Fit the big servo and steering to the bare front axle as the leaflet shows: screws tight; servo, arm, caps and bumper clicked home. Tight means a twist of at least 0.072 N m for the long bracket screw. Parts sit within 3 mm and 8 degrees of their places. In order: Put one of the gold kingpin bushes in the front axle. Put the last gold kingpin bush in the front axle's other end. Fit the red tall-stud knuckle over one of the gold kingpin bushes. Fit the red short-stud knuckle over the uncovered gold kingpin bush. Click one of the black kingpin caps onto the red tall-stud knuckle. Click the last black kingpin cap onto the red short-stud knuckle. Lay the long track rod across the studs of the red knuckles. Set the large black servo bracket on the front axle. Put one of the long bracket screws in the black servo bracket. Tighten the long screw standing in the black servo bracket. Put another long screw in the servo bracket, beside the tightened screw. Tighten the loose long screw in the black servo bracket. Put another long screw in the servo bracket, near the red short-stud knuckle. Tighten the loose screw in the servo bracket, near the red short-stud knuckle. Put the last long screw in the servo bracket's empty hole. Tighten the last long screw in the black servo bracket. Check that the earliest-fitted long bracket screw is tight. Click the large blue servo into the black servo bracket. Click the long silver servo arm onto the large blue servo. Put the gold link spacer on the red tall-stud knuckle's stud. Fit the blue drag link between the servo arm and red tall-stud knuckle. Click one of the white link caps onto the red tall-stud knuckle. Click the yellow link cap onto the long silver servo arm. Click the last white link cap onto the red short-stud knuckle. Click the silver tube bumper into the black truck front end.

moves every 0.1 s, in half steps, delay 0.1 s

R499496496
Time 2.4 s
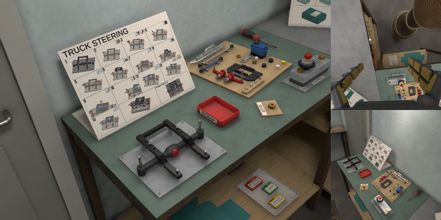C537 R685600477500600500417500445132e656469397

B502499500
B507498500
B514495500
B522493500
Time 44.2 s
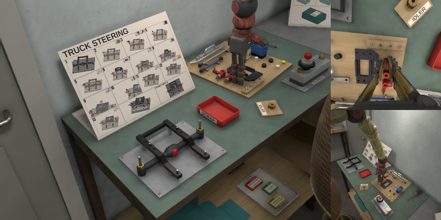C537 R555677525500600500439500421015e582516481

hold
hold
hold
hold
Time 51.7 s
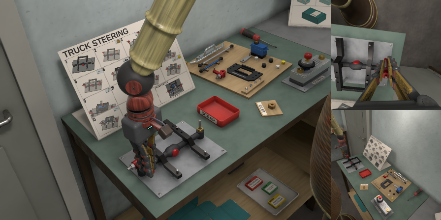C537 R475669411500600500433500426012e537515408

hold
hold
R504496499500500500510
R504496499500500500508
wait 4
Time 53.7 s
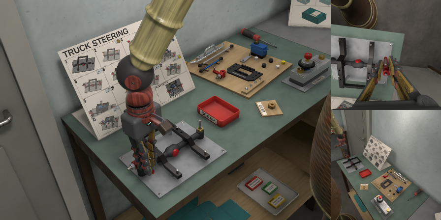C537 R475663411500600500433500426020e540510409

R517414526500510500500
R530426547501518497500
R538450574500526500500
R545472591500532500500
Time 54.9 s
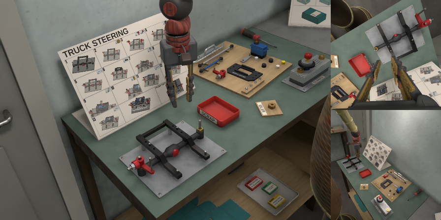C537 R500647460500600499402499479035e559494433

R554498598502536499500
R554498598502536499500
R553496601502536499500
R553496601502536499500
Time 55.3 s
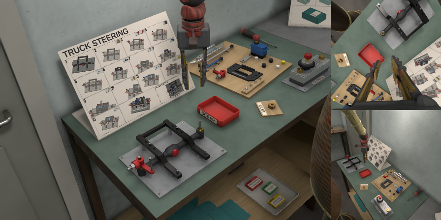C537 R512647481500600499400500506035e565494444

R553498601502536499500
R554498598502536499500
R554496598502536499500
R555496600502536499500
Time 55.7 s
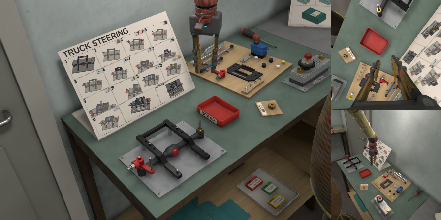C537 R523647503499600499405500532035e571496456

R553498601502536499500
R552502599501536497500
R548510594502536499500
R545520584502532499500
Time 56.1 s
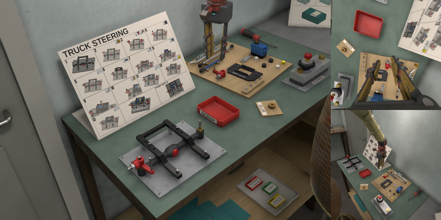C537 R534648524500600499417500556035e577500467

R536534562502522499500
R523542539502514499500
R511538515
R504526505
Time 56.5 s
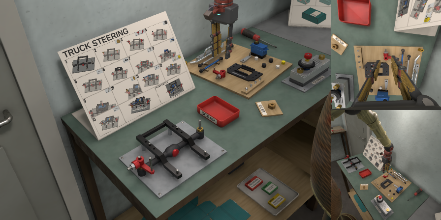C537 R540655536500600499426501568035e579507476

R501516497502500499500
R503510497
hold
R502500499
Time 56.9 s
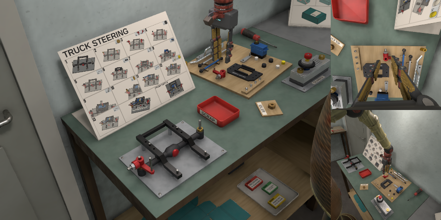C537 R540659536500600500427500568035e578510478

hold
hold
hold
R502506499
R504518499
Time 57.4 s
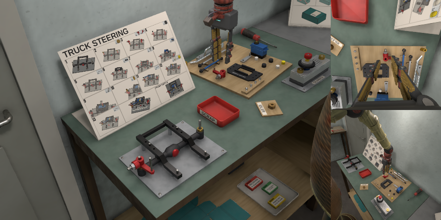C537 R540660536500600500427500568035e578511478

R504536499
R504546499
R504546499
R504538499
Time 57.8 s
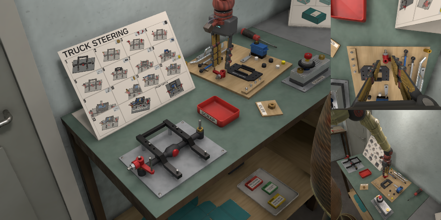C537 R540667536500600500427501568035e577516481

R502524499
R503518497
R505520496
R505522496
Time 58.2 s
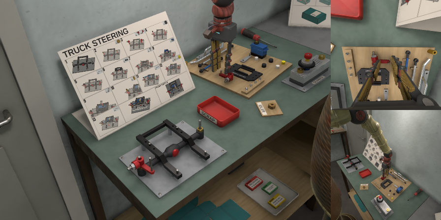C537 R540671536501600500427501568035e575520482

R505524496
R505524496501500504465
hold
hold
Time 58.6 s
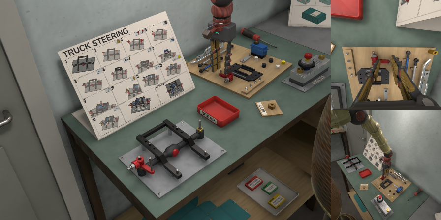C537 R540671536502600500427502568035e575520483

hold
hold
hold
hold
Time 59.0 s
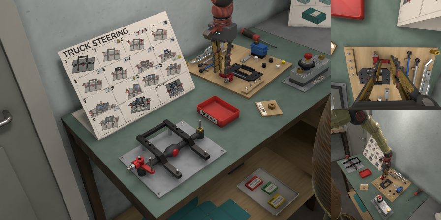C537 R541671536502600499427502568023e575521483

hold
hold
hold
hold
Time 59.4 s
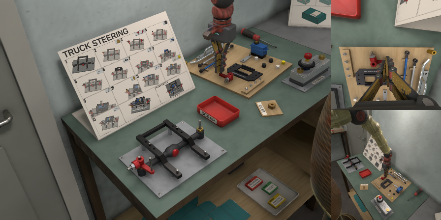C537 R539672537500600501427499568000e575520483

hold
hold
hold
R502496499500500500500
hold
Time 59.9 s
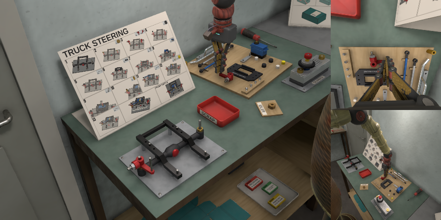C537 R539672537499600502427498568000e576520482

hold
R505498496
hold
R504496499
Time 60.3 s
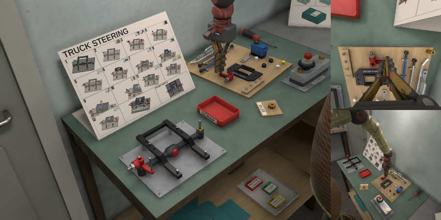C537 R539672537499600502427498568000e576520482

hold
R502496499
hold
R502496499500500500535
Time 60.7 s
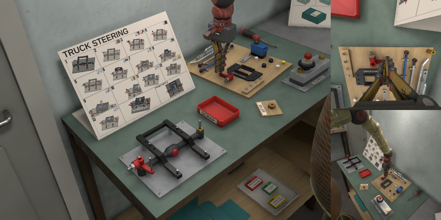C537 R539672537499600501427499568000e576520482

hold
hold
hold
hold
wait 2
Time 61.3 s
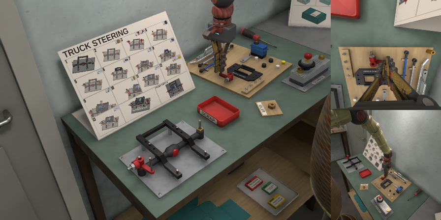C537 R539672537500600501427499568005e576520482

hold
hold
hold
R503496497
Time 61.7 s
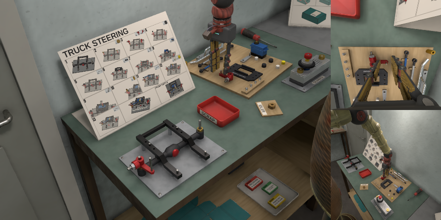C537 R539672537500600501427499568035e576520482

R506496494
R510496491497500499500
R510476491
R507456496
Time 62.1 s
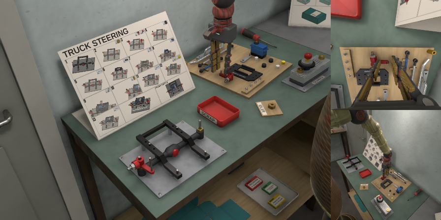C537 R540672536500600501427499568035e576519482

R502446499
R504454499
R502468499
R501476502
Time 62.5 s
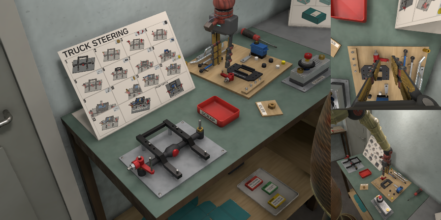C537 R540663536500600501427500568035e578513479

R502486499
R502488499
hold
hold
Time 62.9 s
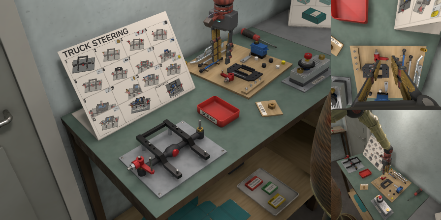C537 R540660536500600500427500568035e578511478

R504496499
hold
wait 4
R510496493
R519496486
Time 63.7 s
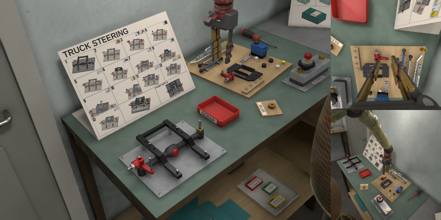C537 R540660536500600500427500568035e578511478

R526496477
R531496473
R527496479498498501500
R519496486
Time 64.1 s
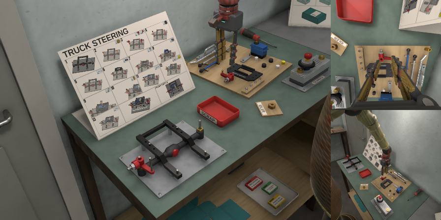C537 R544659532500600500427500568035e581508476

R512498492
R509498495
R505496496
R505496496
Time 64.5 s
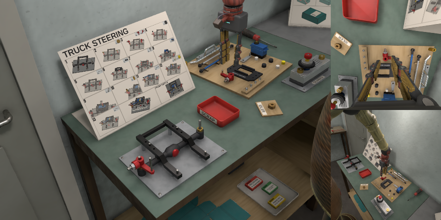C537 R547660530500600500426500567035e582507476

hold
hold
hold
R502508499
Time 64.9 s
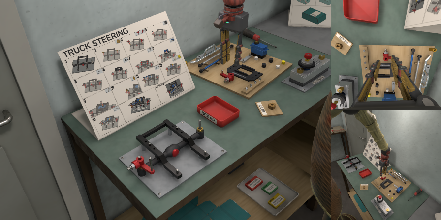C537 R547659529500600500426500567035e582506476

R502520499
R501536497
R502546499
R503548497
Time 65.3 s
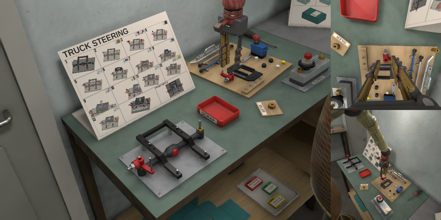C537 R547664530500600500426500567035e581510477

R504538499
R502524499
R504514499
R504508499
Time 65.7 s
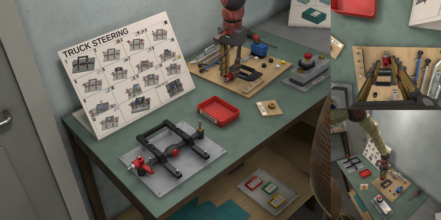C537 R547673530500600499426501567035e579517481

R502504499
R502500499
R502500499
R504498499500502500465
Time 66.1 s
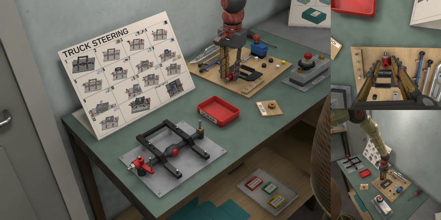C537 R547675529500600500426500567035e578517481

hold
hold
hold
hold
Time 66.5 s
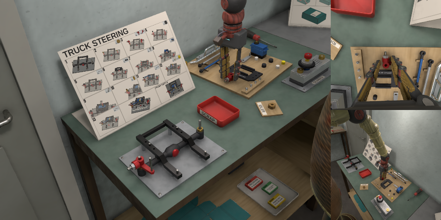C537 R547675529500600499427500568033e578518481

hold
hold
hold
hold
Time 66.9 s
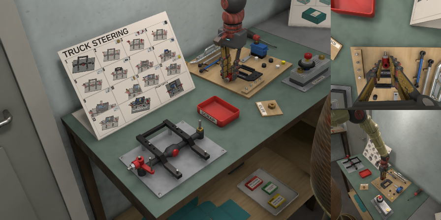C537 R547675529500600499427501568022e578518481

hold
hold
hold
R502484499
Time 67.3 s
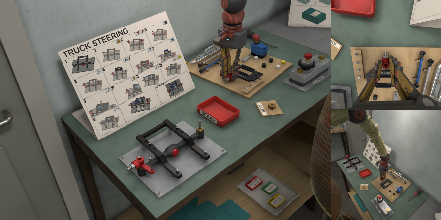C537 R547675529500600499427501568022e578518481

R502466499
R502436499
R501414497500498500500
R501400497500496500500
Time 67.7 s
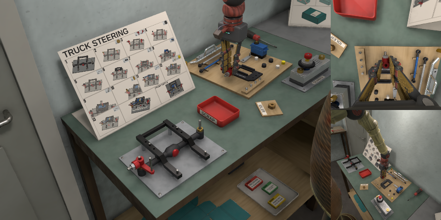C537 R547666530500600500426500568022e580513479

R500402494500494500500
R496420487500486500500
R493440479500476500500
R489462472497468499500
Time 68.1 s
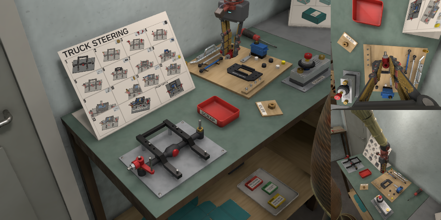C537 R546647527500600501420499560022e584498469

R486476469497464499500
R487490466500462500500
R489494466501462502500
R490496463498462501500
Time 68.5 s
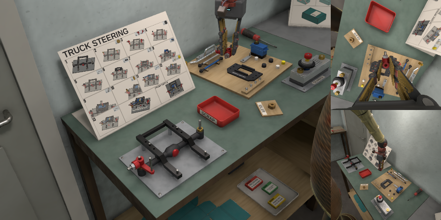C537 R543644521500600501408500539022e584495466

R489496464498462501500
R487498466500462500500
R487496466500462500500
R489496466498462501500
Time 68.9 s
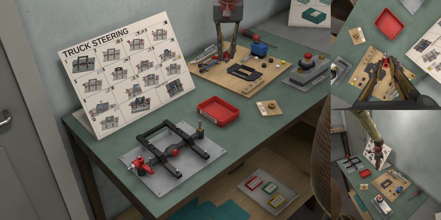C537 R540644514500600500401500512022e582494462

R489496466499462503500
R489498466501462502500
R489496466500462500500
R489496464500462500500
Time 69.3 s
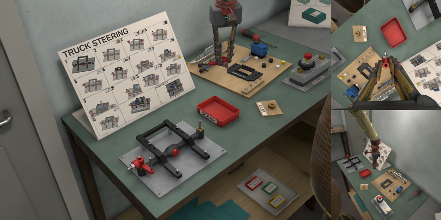C537 R537644506500600500401500483022e580492458

R487496466498462501500
R487496466498462501500
R487496466498462501500
R489496466501462502500
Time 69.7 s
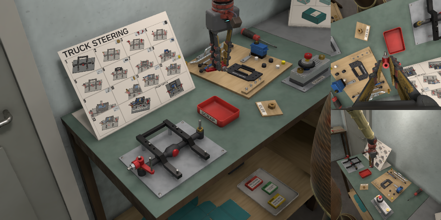C537 R534644499500600500410500456022e579491455

R489496466501464502500
R489496464500462500500
R489496466500462500500
R487498466498462501500
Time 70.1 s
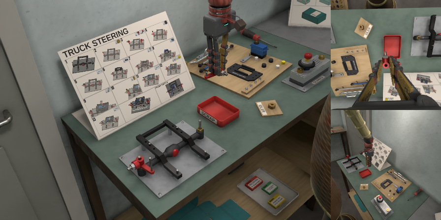C537 R530644492500600500426500433022e577490451

R489498466498462501500
R489496466498462501500
R489496466501462502500
R487496466501462502500
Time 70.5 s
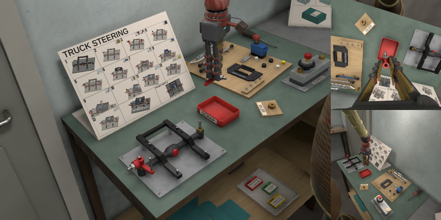C537 R527644485500600500447500415022e575490447

R489496464500462500500
R489496466498462501500
R489496466498462501500
R487496466500462500500
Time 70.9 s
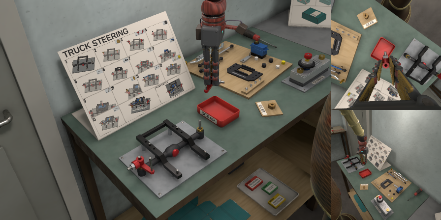C537 R524644477500600500473500404022e574489443

R487496466500462500500
R489496466500462500500
R489496466498462501500
R489496466498462501500
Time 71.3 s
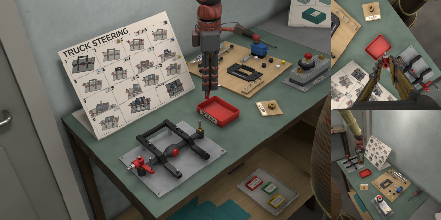C537 R521644470500600500501500400022e572489439

R489498466499462503500
R489498466501462502500
R489496466500462500500
R487496466500462500500
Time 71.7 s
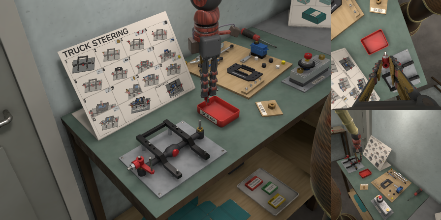C537 R518645463500600500529500404022e570488436

R487500466498464501500
R490506468498466501500
R491514471500468500500
R493526477501474502500
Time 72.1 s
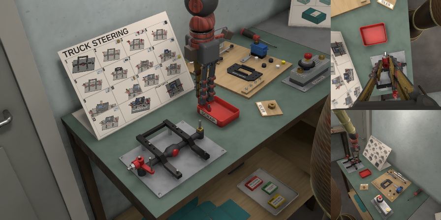C537 R515646456500600500553500415022e568489432

R495536483499482503500
R500534492498490501500
R503526497500496500500
R504514499
